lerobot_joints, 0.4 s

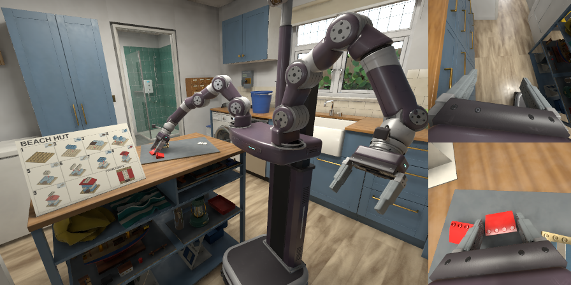R joints 51 39 70 20 55 43 80, 502 -528 33, 64 11 -76, 17 -99 0, 72. L joints 100 14 24 113 57 52 34, 156 515 183, 67 3 -74, 1 -100 -3, 94. Torso joints 768. Base. Camera 623 759 464, -37 -88 -31, -91 40 -4
{"right_j1.pos": 50.5, "right_j2.pos": 39.5, "right_j3.pos": 69.9, "right_j4.pos": 19.9, "right_j5.pos": 55.4, "right_j6.pos": 42.8, "right_j7.pos": 80.3, "right_grip.pos": 76, "left_j1.pos": 99.5, "left_j2.pos": 14.1, "left_j3.pos": 23.7, "left_j4.pos": 113.5, "left_j5.pos": 57.2, "left_j6.pos": 52.3, "left_j7.pos": 34.3, "left_grip.pos": 100, "t1.pos": 768.3, "forward.pos": 0.0, "left.pos": 0.0, "turn_left.pos": 0.0}

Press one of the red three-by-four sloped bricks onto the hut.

{"right_j1.pos": 50.5, "right_j2.pos": 38.8, "right_j3.pos": 70.1, "right_j4.pos": 20.2, "right_j5.pos": 55.5, "right_j6.pos": 43.0, "right_j7.pos": 80.3, "right_grip.pos": 55, "left_j1.pos": 99.5, "left_j2.pos": 14.2, "left_j3.pos": 23.7, "left_j4.pos": 113.4, "left_j5.pos": 57.2, "left_j6.pos": 52.3, "left_j7.pos": 34.3, "left_grip.pos": 100, "t1.pos": 768.3, "forward.pos": 0.0, "left.pos": 0.0, "turn_left.pos": 0.0}
